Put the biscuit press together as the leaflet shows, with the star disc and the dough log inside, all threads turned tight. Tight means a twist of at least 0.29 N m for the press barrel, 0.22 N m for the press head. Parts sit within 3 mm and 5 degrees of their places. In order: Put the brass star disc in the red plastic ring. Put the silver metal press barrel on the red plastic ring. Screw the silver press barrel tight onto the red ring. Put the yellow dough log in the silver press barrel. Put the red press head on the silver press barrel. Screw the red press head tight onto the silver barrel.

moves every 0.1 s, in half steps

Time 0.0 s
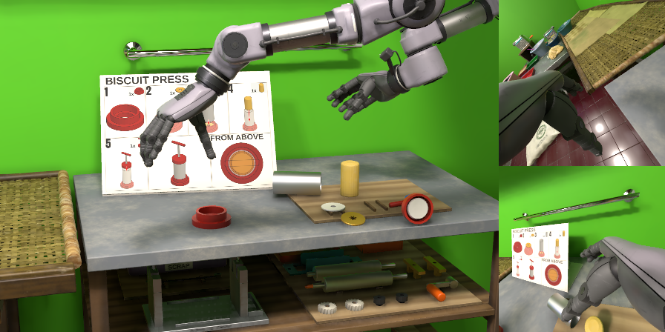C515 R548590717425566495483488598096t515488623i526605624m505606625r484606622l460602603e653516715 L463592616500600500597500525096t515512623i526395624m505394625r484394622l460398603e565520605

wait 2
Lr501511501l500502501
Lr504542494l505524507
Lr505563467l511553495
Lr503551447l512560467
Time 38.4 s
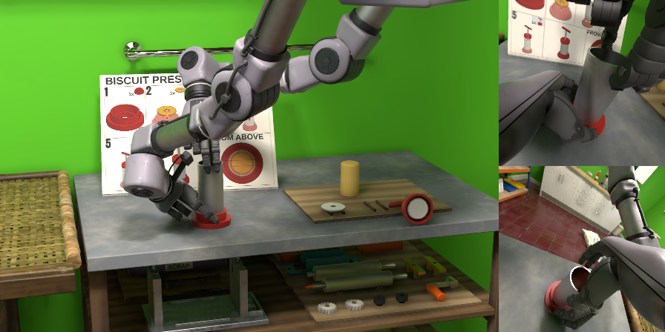C515 R476610669507600494506494400064t515507624i524586625m505587626r489540566l473538560e540556670 L473638670570568521531497405061t516492624i524419625m505413625r488457555l472460551e494557595

R497498498508464513500
R498498496508466513500
R499510497506476509500
R499520497502486504500 Lt502456489m500523496
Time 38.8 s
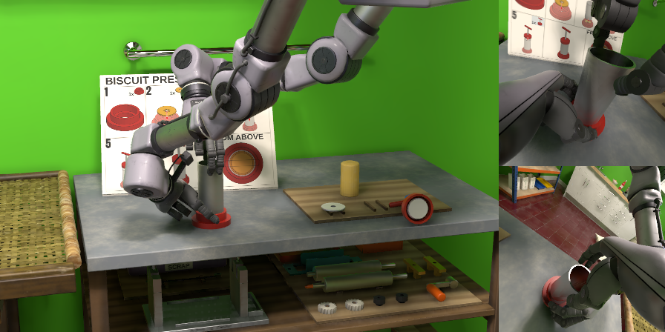C515 R475611669500600500527500404064t515507624i524586625m505587626r489540566l473538560e538556667 L473638670570568521531497405061t516492624i524419625m505413625r488457555l472460551e494557595

R501516498
hold
hold
R500500500500502500500t500504500i500497500m500496500
R498502499500504500500t500507500i499493500m500493500
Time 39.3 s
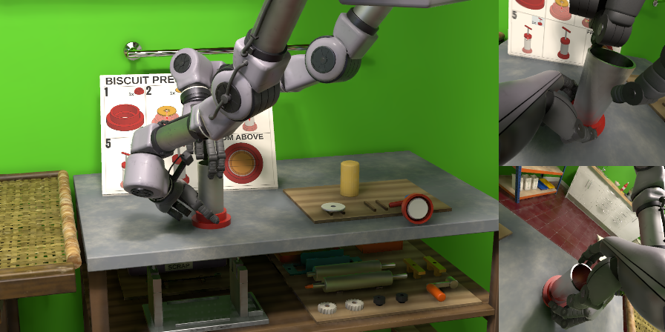C515 R475612669500600500528500404063t515508624i524586625m505586626r489540566l473538560e538555667 L473638670570568521531497405061t515492624i524419625m505413625r488457555l472460551e494557595

R497502501500504500500t500510500i499490500m500490500
R499500502500504500500t500510500i499490500m500493500
R500498500500506500500t500503500i500500499m500499499l500500499
R500500500500512500500t500508499i500499499m500498498r500500498l500500498
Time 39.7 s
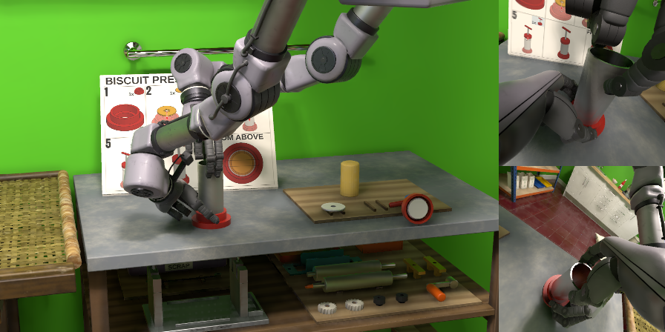C515 R475612669500600500524500403049t515514625i523578626m505579626r489540566l473538560e538556668 L473638670570568521531497405061t515492624i524419625m505413625r488457555l472460551e494557595

R500500500500548500500t501515498i500495499m500495498r500500497l500500497
R501502498500588500500t501515498r500500497
R504502498500608500500t502517497i499490499m500491499r500500497l500500498
R504502498500614500500i499490499r500500497l500500498
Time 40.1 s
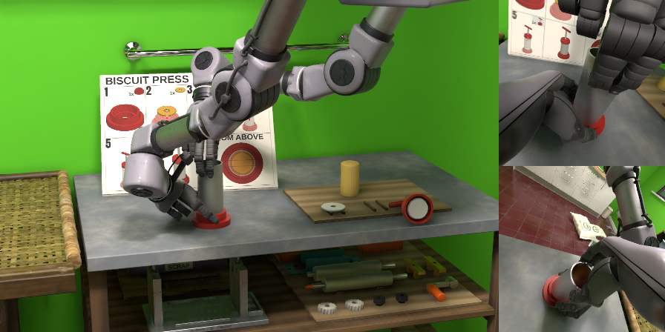C515 R474612669501600500473500404047t514516624i523578625m505578624r489540562l473538557e550563665 L473638670570568520531497405061t515492624i524419625m505413625r488457555l472460551e494557595

R501502498500612500500t503517497i499490499r500500497l500500498
R501502498502614501500r500500497l500500498
R501502498502616501500r500501497l500501498
R503500499501608503500
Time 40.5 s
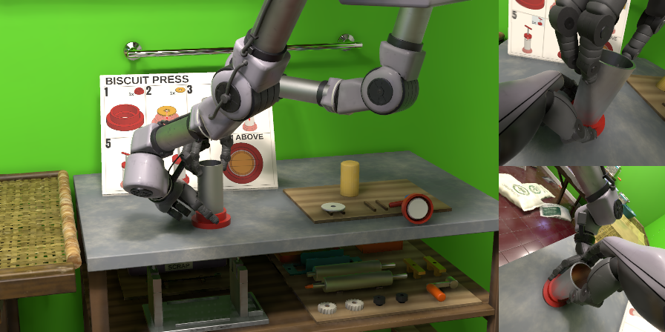C515 R474612669501600500412501453047t514516624i523578625m505577625r489540559l473538554e567569653 L473638670570568520531497405061t515492624i524419625m505413625r488457555l472460551e494557595

R503500499501570503500t503518497r500501498l500501498
hold
hold
Rr500501499l500501499
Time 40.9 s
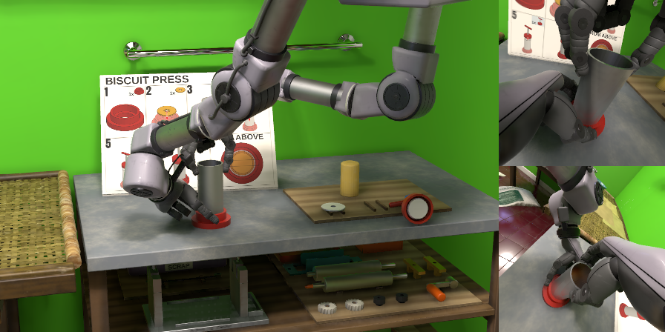C515 R474612669499600500402499482047t515516624i523578625m505577625r488541557l473539552e572570646 L473638669570568520531497405061t515492624i524419625m505413625r488457555l472460551e494557595

hold
hold
R501500498
hold
R501502498
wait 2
Rt503513498i499493499m500494499r500501500
R501500498498490499500t501504500i500498500m500498500
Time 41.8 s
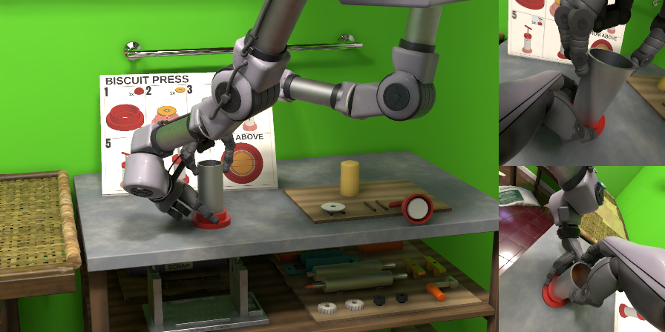C515 R474612669499600500402499481047t515516624i523578625m505577625r488543556l472540551e572570646 L473638669570568520531497405061t515492624i524420625m505413625r488457555l472460551e494557595

R502502497499452497500t500499500i500501500m500501500r500499500
R501502498501410498500r500499500
R503502499500388500500t500499500i500501500m500501500
R501498503499386502500i500501500
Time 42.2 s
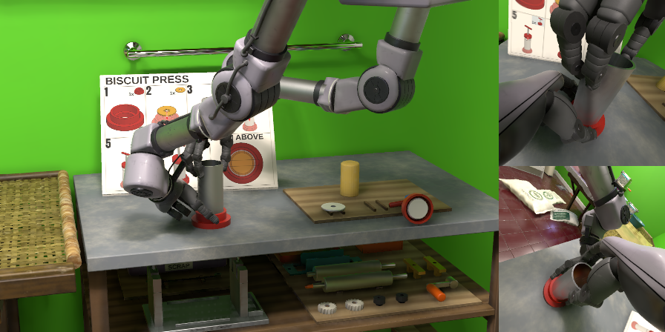C515 R475613669500600501432500427051t515514624i523580625m505580625r488542556l472540551e563568657 L473638669570568520531497405061t515492624i524420625m505413625r488457555l472460551e494557595

R499498502498386499500t500497500i500503500m500502500 Lt504455489
R499498502498386499500t500496500i500504500m500504500
R500498500498384499500i500503500
R501498498500392500500t500498500i500501500m500502500r500499504l500499503
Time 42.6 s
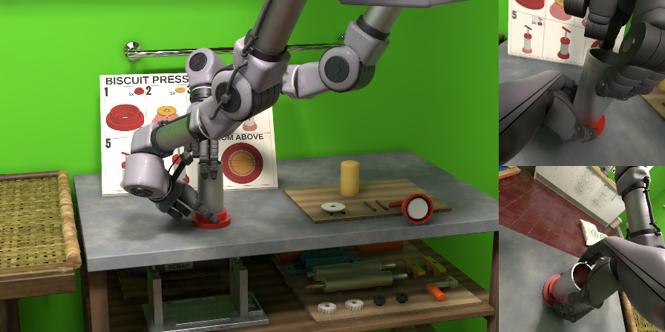C515 R475612669499600500507500400058t515510624i524583625m505583625r488542556l472540551e545560666 L473638669570568520530497405061t515492624i524419625m505413625r488457555l472460551e494557595

R499498497501432498500r500499505l501498505
R501498498499472497500r500499505l501498506
R502500501r500499506l500499505
hold
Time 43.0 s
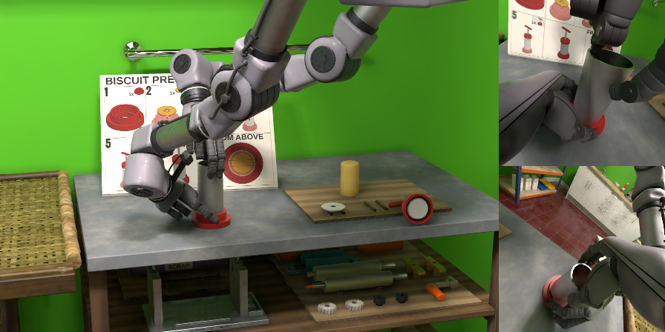C515 R475612669500600499528499404059t515510624i524583625m505583625r489540563l473538558e538555668 L473638669570568520530497405061t515492624i524419625m505413625r488457555l472460551e494557595

Rr500500504
Rl500500501
hold
Rt500504500i500496500m500497500
R500502500502504501500t500507500i500495500m500495500
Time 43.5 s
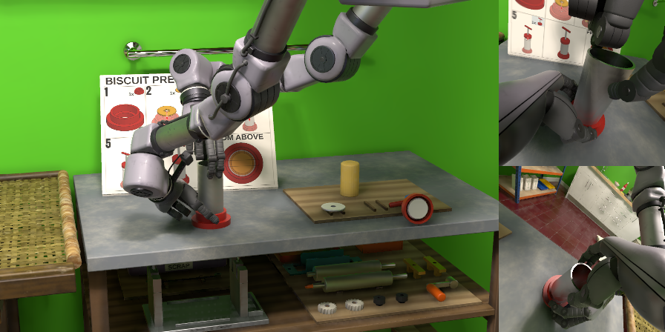C515 R475612669500600500528500404055t515511624i524581625m505582625r489540566l473538559e538555668 L473638669570568520530497405061t515492624i524419625m505413625r488457555l472460551e494557595

Rt500506500i500495500m500495500
R500500500500504500500t500504500i500495500m500495500
R498500499500528500500t500499500i500499500m500495500
R500502500500570500500t500502500i500499500m500499500
